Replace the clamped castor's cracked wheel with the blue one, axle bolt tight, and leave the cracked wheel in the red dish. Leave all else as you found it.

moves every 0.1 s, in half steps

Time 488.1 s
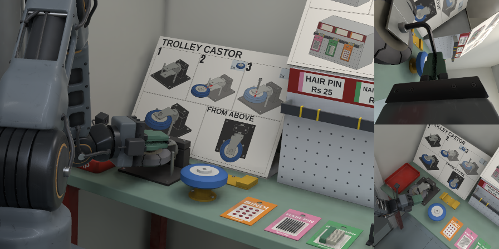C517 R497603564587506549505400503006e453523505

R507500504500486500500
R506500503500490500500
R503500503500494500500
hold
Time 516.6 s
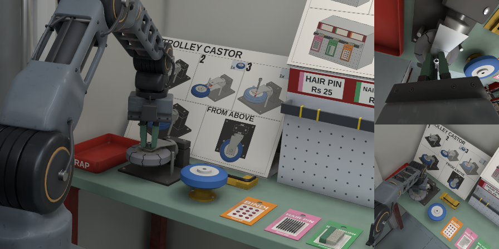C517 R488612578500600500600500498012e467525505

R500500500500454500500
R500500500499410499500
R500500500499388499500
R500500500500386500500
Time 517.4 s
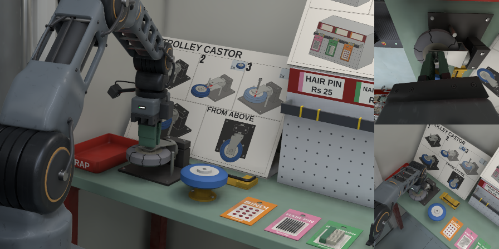C517 R488612578500600500525500597012e467525505

R500498500499386499500
R500498500500388500500
R500498500500388500500
R500498500500386497500
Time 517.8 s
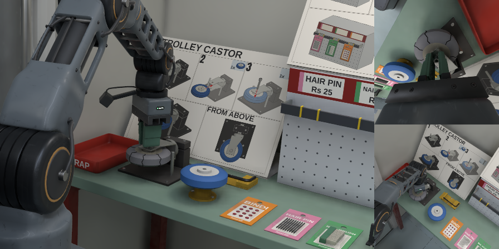C517 R488612578500600500446500584012e467525505

R500498500500386497500
R500496500499386499500
R500496500500386500500
R500496500500386500500
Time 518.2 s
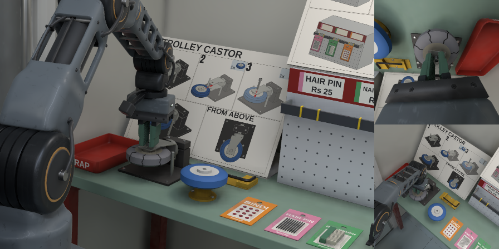C517 R488612578500600500402500517012e467525505

R500496500499386499500
R500496500500388497500
R500496500501386499500
R500496500500386500500
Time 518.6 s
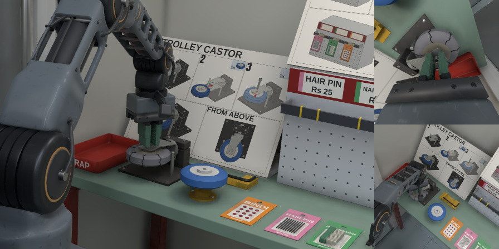C517 R488612578500600500420500440012e467525505

R500496500500386500500
R501496499501386499500
R501496499501386499500
R500496500500388497500
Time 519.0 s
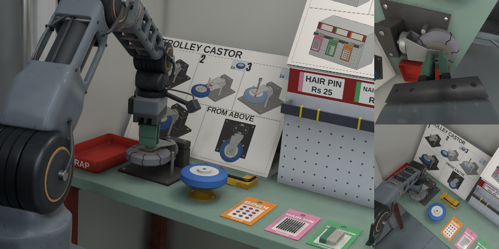C517 R488612578500600500490500400012e467525505

R500494500500386497500
R500494500499386499500
R500494500500388500500
R500494500500394500500
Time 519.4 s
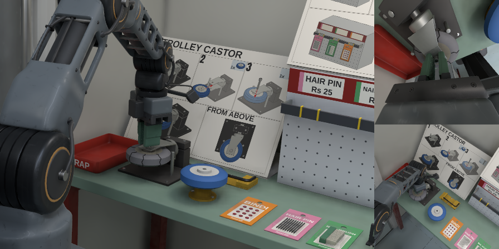C517 R488611578500600499566500425012e467525505

R500494500501432499500
R500494500501474499500
hold
hold
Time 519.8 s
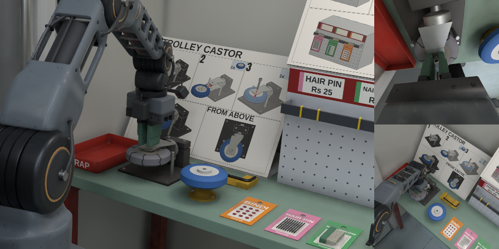C517 R488611578500600500586500448012e467525505

R500500500500500500500
hold
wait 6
R500500500500500500510
R500500500500500500508
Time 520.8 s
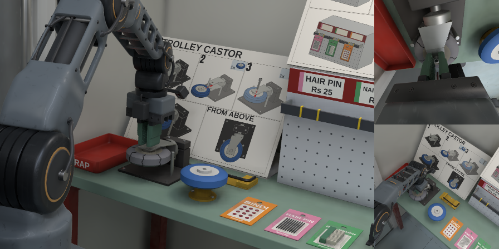C517 R488611578500600500586500448012e467525505

hold
hold
hold
R500498500500528500500
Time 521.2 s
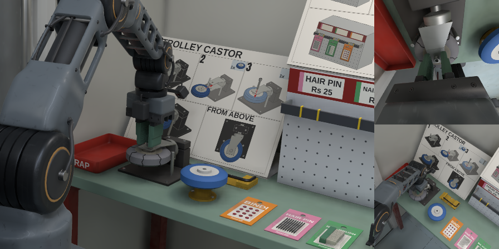C517 R488611578500600500586500448020e467525505

R500496500501572501500
R500496500501604501500
R501498499499612501500
R501500499499614501500
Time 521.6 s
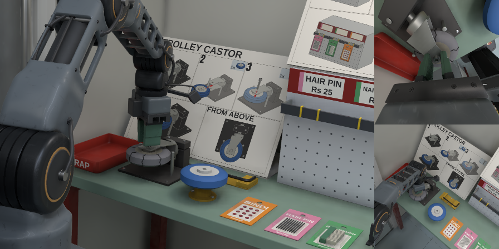C517 R488611578500600500547500412020e467525505

R500500500501614501500
R500500500501614501500
R500500500500614500500
R500502500499614501500
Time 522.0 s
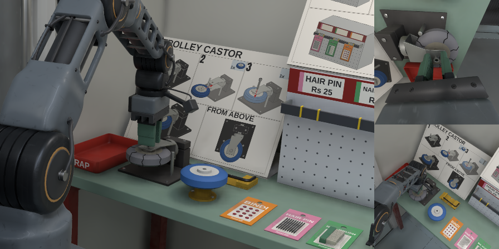C517 R488611578500600500457500409020e467525504

R500500500501614501500
R500500500501614501500
R500500500500614500500
R500500500499614501500
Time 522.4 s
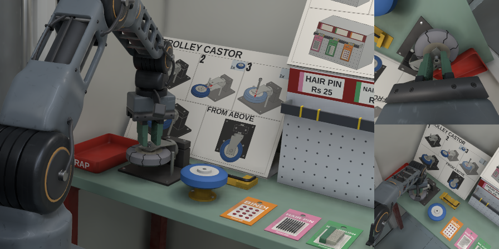C517 R488611578500600500405500470020e467525504

R500500500500614503500
R500500500501614501500
R500500500500614500500
R500500500500614500500
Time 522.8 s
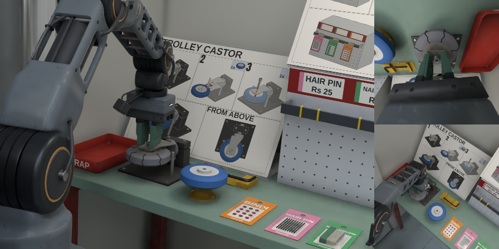C517 R488611578500600500413500549020e467525505

R500502500501614501500
R500502500501614501500
R500500500500612503500
R500500500500614503500
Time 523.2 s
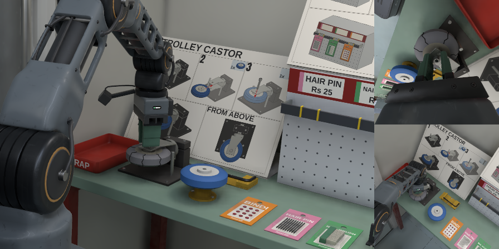C517 R488611578500600500477500597020e467525505

R501500499500614500500
R501500499500612500500
R500500500500614500500
R500500500501614501500
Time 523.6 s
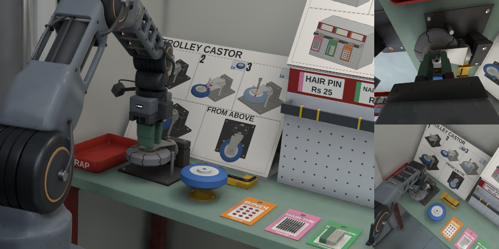C517 R488611578500600500555500583020e467525505

R500500500501614501500
R500500500501614501500
R500500500499614501500
R500500500499584501500
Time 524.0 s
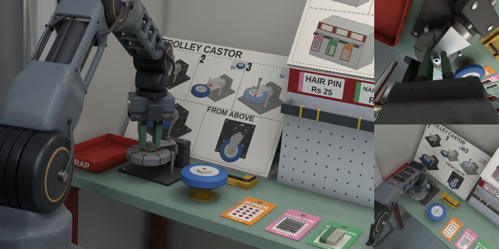C517 R488611578500600500599500516020e467525505

R500500500500540500500
hold
R500500500500500500480
hold
hold
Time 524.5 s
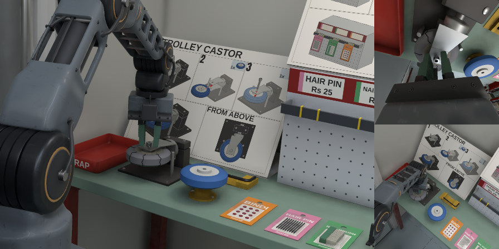C517 R488612578500600500600500498020e467525505

hold
hold
hold
hold
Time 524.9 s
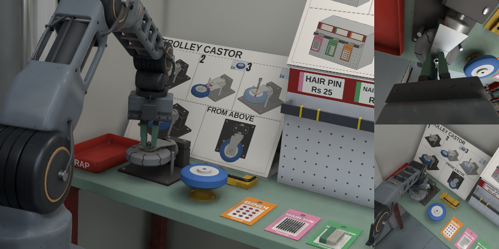C517 R488611578500600500600500498011e467525505

hold
R500500500500454500500
R500500500500410500500
R500500500501388499500
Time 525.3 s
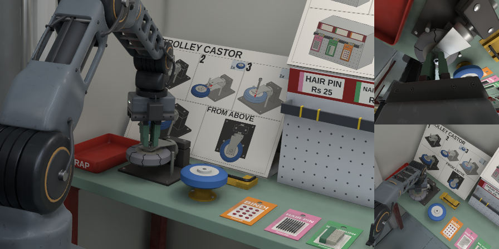C517 R488611578500600500596500529011e467525505

R500500500500388497500
R500500500499386499500
R500500500499386499500
R500498500500386500500
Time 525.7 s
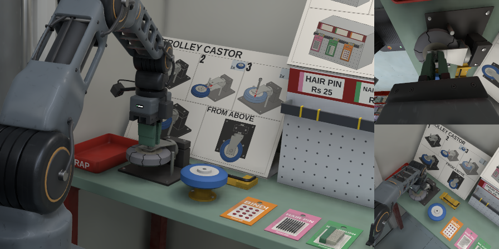C517 R488611578500600500535500594011e467525505

R500498500500386500500
R500498500500386500500
R500498500500386500500
R500498500500386497500
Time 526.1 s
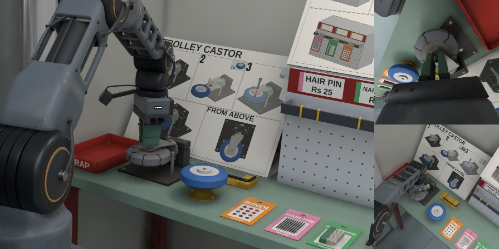C517 R488611578500600500455500589011e467525505

R500498500500388497500
R500498500500386500500
R500498500500386500500
R500498500499386499500
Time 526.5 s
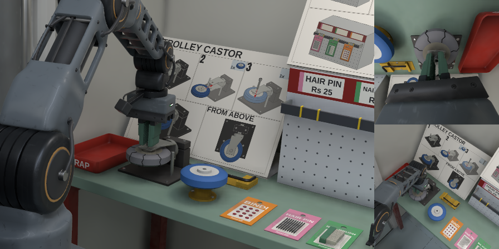C517 R488611578500600500404500528011e467525505

R500496500500386497500
R500496500501386499500
R500496500500386500500
R501496499499386499500
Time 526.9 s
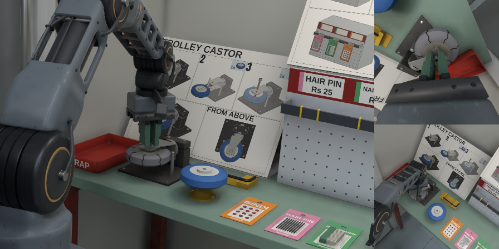C517 R488611578500600500415500448011e467525505

R501496499500386497500
R501496499501388499500
R500496500500386500500
R500496500499386499500
